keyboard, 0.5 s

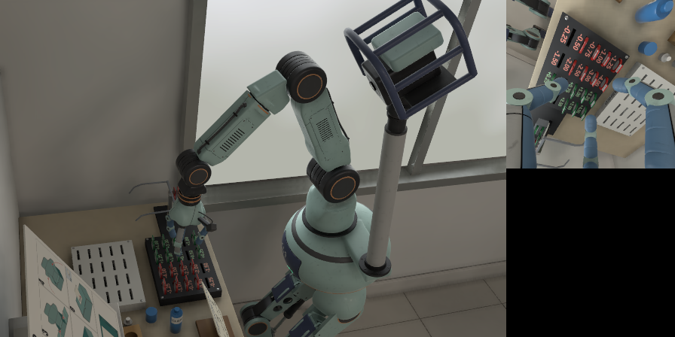R -38 1221 1261, -4 100 -2, -95 -4 -30, 67, tips 0 -42 147, 36 21 147, -35 21 147. Base. Camera 1383, 8 60 80, 99 -12 0

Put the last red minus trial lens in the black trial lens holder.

> d59 r32 w76 i1 l1
